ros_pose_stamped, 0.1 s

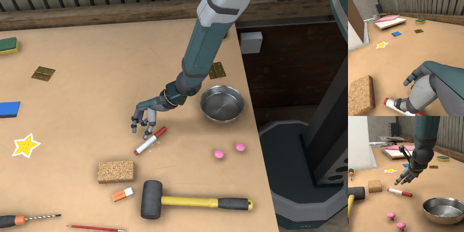R 696 131 47, 37 64 -68, 69 -67 -27, 23, tips 15 21 124, 15 74 126, 6 44 74. Camera 559 661 927, 2 -55 -83, -100 4 -5
pose: {position: {x: 0.6961, y: 0.1313, z: 0.0465}, orientation: {x: -0.863, y: -0.306, z: -0.305, w: 0.262}}
gripper: {position: 0.0228}
thumb: {thumb_x: 0.0146, thumb_y: 0.0208, thumb_z: 0.1243}
index: {index_x: 0.0150, index_y: 0.0736, index_z: 0.1259}
middle: {middle_x: 0.0063, middle_y: 0.0435, middle_z: 0.0744}

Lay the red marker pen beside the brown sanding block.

pose: {position: {x: 0.6803, y: 0.1311, z: 0.0403}, orientation: {x: -0.848, y: -0.357, z: -0.314, w: 0.233}}
gripper: {position: 0.0235}
thumb: {thumb_x: 0.0147, thumb_y: 0.0203, thumb_z: 0.1245}
index: {index_x: 0.0149, index_y: 0.0739, index_z: 0.1258}
middle: {middle_x: 0.0061, middle_y: 0.0435, middle_z: 0.0741}
